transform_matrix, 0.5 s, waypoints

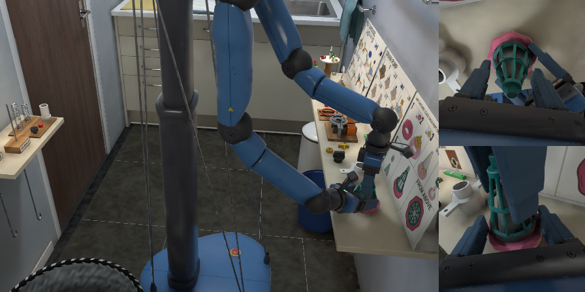R 486 -111 841, 72 61 -33, 65 -76 0, 80. L 496 -103 885, 0 0 -100, -33 -94 0, 66. Base. Camera 147 -1222 1689, -9 84 -53, 99 12 2
right matrix: 0.247 0.650 0.719 0.486 0.213 -0.760 0.614 -0.111 0.945 0.001 -0.326 0.841; gripper: 0.080
left matrix: 0.944 -0.330 0.003 0.496 -0.330 -0.944 0.000 -0.103 0.002 -0.001 -1.000 0.885; gripper: 0.066
base: 0.000 0.000 0.000

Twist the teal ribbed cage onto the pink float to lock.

right matrix: 0.260 0.650 0.714 0.485 0.224 -0.760 0.610 -0.111 0.939 0.001 -0.343 0.835
left matrix: 0.998 -0.061 0.002 0.497 -0.061 -0.998 0.001 -0.103 0.002 -0.001 -1.000 0.884
